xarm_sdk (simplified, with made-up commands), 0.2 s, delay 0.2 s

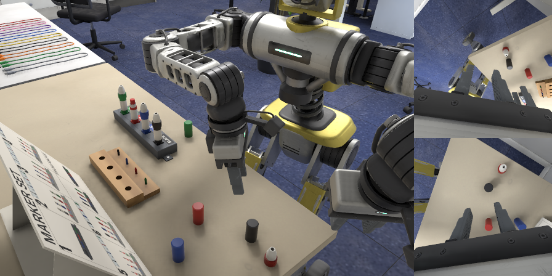R 429 100 147, -11 17 -98, 86 51 -1, 42. L 453 322 210, -31 -22 -93, 58 -82 0, 35. Base. Camera 854 387 601, -62 -54 -57, -66 75 1
right.set_servo_cartesian([429.1, 100.1, 147.0, -179.5, -11.9, 120.6])
right.set_gripper_position(328)
left.set_servo_cartesian([452.9, 322.3, 209.7, 179.9, 22.3, 35.1])
left.set_gripper_position(274)
base.move(0.0, 0.0, 0.0)

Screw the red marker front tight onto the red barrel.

right.set_servo_cartesian([447.9, 182.4, 105.6, -180.0, -14.1, 109.0])
left.set_servo_cartesian([452.7, 322.1, 210.0, 179.9, 22.4, 35.1])
base.move(0.1, -0.1, 0.0)
